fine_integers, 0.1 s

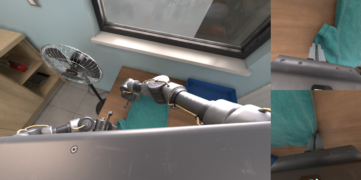R 494 -21 16, 28 -22 -93, 34 93 -12, 6. L 268 138 16, 13 -23 -96, -50 -86 14, 6. Base. Camera 114 -3 855, 48 -3 -88, -6 -100 0
49391,-2072,1599,4652,27668,-2532,552,26776,13828,1552,28418,-7409,2818,589,0,0,0

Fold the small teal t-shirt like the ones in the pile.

49401,-2275,1394,4661,27761,-2532,58,26684,13595,1426,28408,-7422,2788,108,-11,0,2
